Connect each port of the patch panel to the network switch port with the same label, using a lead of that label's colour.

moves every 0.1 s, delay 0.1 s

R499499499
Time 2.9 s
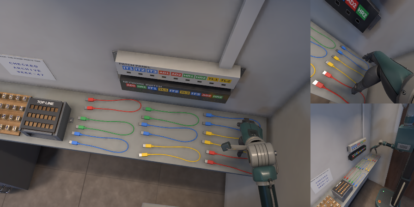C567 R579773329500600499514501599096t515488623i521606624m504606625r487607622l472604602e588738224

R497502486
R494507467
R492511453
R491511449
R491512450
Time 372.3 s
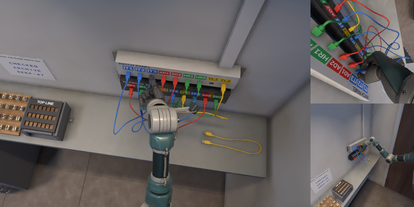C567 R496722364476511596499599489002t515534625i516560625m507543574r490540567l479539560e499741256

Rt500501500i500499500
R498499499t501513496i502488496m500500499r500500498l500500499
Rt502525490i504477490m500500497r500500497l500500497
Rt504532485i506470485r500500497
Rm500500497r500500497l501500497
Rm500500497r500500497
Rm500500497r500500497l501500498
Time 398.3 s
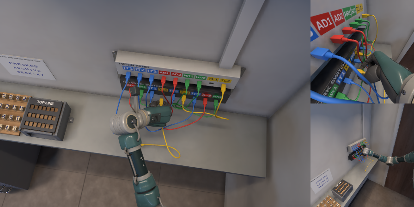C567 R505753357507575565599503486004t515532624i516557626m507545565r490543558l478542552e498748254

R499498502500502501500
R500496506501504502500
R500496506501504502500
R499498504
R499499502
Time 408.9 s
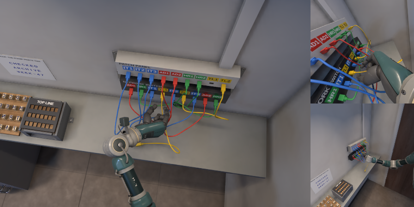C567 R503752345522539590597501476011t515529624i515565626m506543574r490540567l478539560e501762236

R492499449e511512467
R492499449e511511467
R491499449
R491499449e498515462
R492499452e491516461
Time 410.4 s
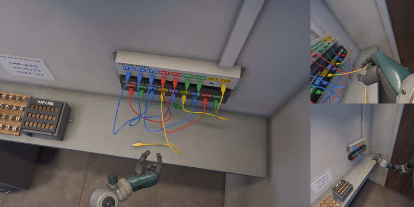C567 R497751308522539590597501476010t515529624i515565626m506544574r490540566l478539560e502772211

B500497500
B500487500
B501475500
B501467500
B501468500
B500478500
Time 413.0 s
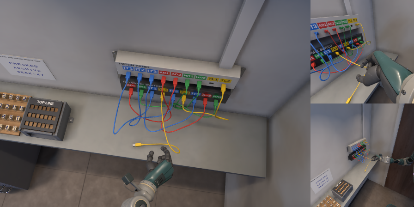C567 R500760313485563576590477537015t515526624i515567626m506544574r490540566l478539560e536760206

R490506507492484493500e518482507
R490506507492484493500e515483507
R490506507493485493500e513485508
R489507507493485493500
R489507508492484493500
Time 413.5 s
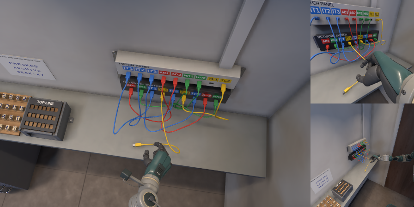C567 R495764317474576560572474564015t515526624i515567626m506544574r490540566l478539560e543752211

R489506508492484493500
R489506507492484493500
R489506507492484493500
R489507508493484493500
R489507508493484493500
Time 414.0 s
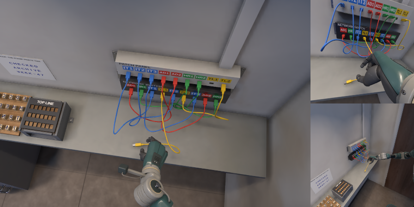C567 R490769321470587539546478586015t515526624i515567626m506544574r490540566l478539560e546745218

R489508507492485493500
R489509507492485493500
R489510507493484493500
R490511506493484493500
R492514505492484493500
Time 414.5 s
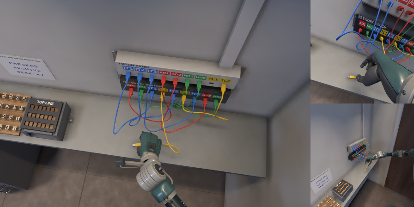C567 R485774324473595518517486598015t515526624i515567626m506544574r490540566l478539560e545740228

R493518505492485493500
R495524503492485493500
R497527501493485493500e495495513
R498517500496491496500
R499505499499497499500
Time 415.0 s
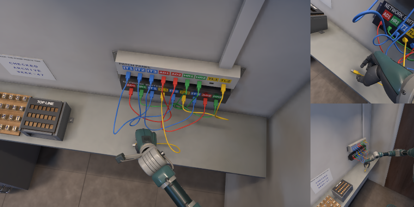C567 R483786326483598498489500599015t515526624i515567626m506544574r490540566l478539560e543738235

R499500498
hold
hold
hold
R499500500
R499500500
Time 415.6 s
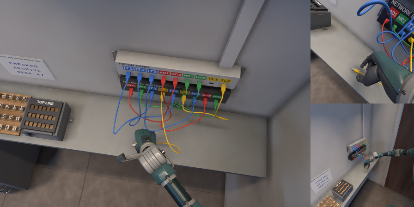C567 R483787326483598497488500599015t515526624i515567626m506544574r490540566l478539560e543738235

hold
hold
R500508503
R500517507500499499500
R500522508
R500521508
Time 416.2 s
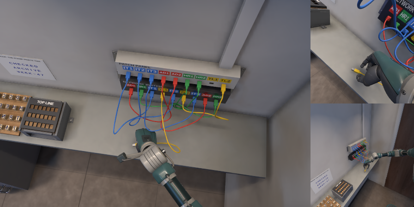C567 R483792328483599497487501599015t515526624i515567626m506544574r490540566l478539560e540740236

R500519506500500500500
R499516504
R499514501
R499511499
R499506499
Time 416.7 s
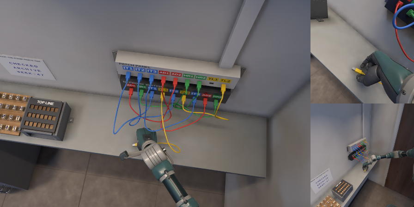C567 R483801331483599497487501599015t515526624i515567626m506544574r490540566l478539560e537743237

hold
hold
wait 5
Rt500506500i500494500
R499499499
Ri500493500
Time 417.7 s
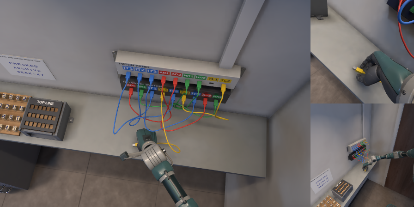C567 R483802331483599497487501599008t515530624i515563626m506544574r490540566l478539560e537743237

Rt500504500i501493500
Rt500504500i501493500
Rt500504500i501493499
Rt500502499i500496498
Rt501504498i501494498m500500498r500500498l501501498
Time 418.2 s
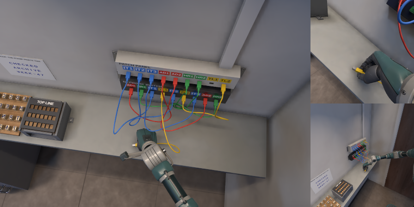C567 R483802331483599497487501599002t515533625i516556626m506544574r490540566l478539560e537743237

Rt501505498i501495498m500500497r500500497
Rt501506499i501495499m500500497r500500497l501500497
Rt500505499m500500497r500500497l500500498
hold
hold
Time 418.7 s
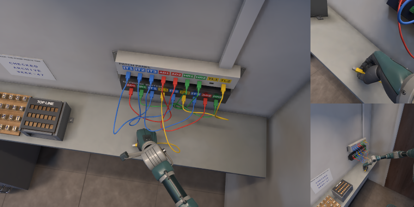C567 R483802331483599497487501599002t515533624i516556626m506544570r490540562l479539556e537743237

Ri501494498m500500498r500501498l500501499
hold
hold
hold
hold
R499500499499499504500
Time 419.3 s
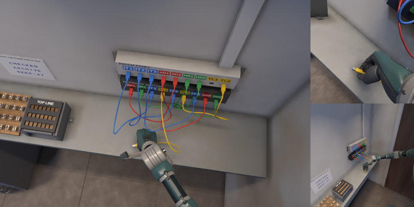C567 R483802331483599497487501599002t515533624i516556626m506544568r490541561l479540555e537743237

R501500499498499511500
R503500499498500516500
R503501500498501517500
R503502500498501517500
R502502500497500517500
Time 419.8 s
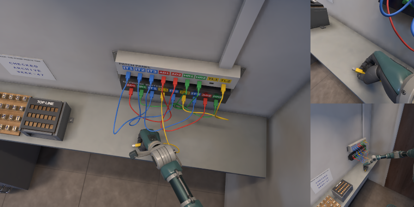C567 R484802331461592493486501599002t515533624i516556626m506544568r490541561l479540555e538744234

R502502499497500518500
R502503499498500518500
R501503499498501518500
R501503499498501517500
R500503499498500513500
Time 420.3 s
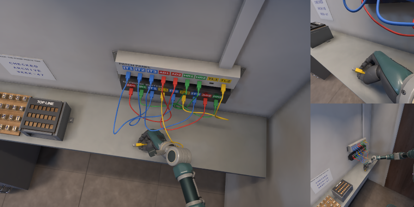C567 R484802331433574490487501599002t515533624i516556626m506544568r490541561l479540555e534750233

R499502498499500507500
R498501498
hold
hold
Rt501510497i501492497m500500499r500501499l500500499
R498499497t501512497i501490497m500500497r500501498l500500498
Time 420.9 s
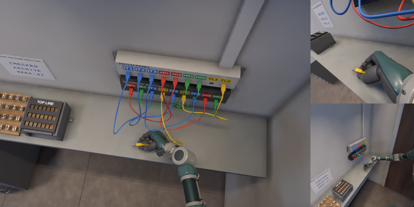C567 R485802331427567490487501599002t516533624i516556626m506544568r490541561l478540555e532751233

R501490488499501501500t501511497r500501497l500501498e512494491
R505481478497502502500t500510497i502488496m500500497l500501498
R511476465495504504500m500501498r500501498l500501498
R514476457494506506500
R517471460491508508500
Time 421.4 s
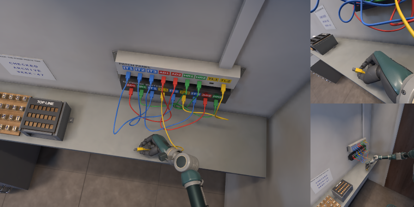C567 R488795320424564489491506599001t515534624i516556626m506545564r490542557l478542552e545746219

R518465470489509509500
R520462483488510510500
R520461491488511511500
R519461494488511511500e517474488
R519461495488511510500
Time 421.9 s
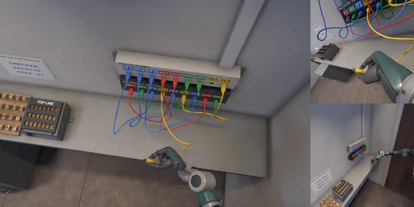C567 R498776309412547494507526596002t515534624i516556626m506545564r490543557l478542551e557733207

R519461495488511510500
R519461495488510510500
R519460495488510510500
R519461495488511510500
R518461494489511510500
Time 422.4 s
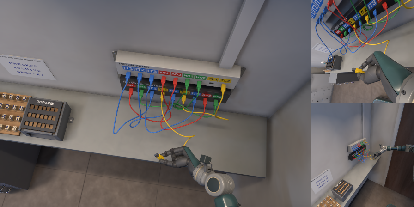C567 R509754307405530504519549585002t515534624i516556626m506545564r490543557l478542551e563719201

R518461494489511510500
R518461495488511511500
R518463496488511511500
R518466499488511510500
R518471503488510510500
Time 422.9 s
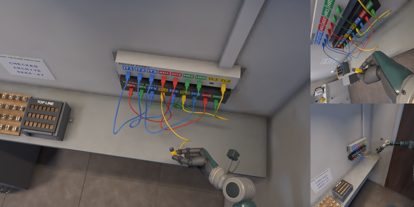C567 R519734305403514520524570567002t515534624i516556626m506545564r490543557l478542551e566708195

R518476508489510510500
R517480511489511510500
R516485515488511510500
R517489518488511510500
R517493521488511510500
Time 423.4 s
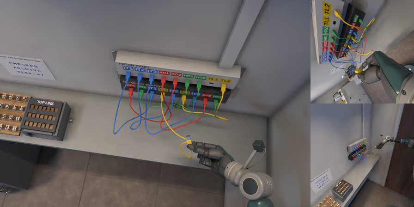C567 R530723312407503537521587545002t515534624i516556626m506545564r490543557l478542551e565709200

R517495524488511510500
R516497526488511510500t503510497m500500499r499501499
R515498528488511510500e493505529
R514498530489511510500e492502532
R513499533489511510500
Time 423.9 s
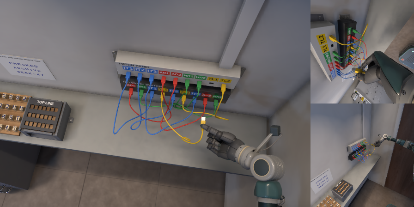C567 R540721327417497555510597521002t516534624i516556626m506545563r490543556l478542551e562712215

R510501536490510509500
R507502538491509507500
R505502538492508506500
R503502534493507506500
R501501520495505504500
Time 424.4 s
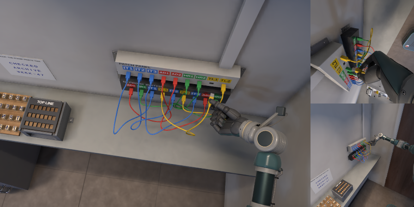C567 R545722348427496569497600503002t516534624i516556626m506545563r490543556l478542551e553712237

R499499506t500510497
hold
hold
hold
hold
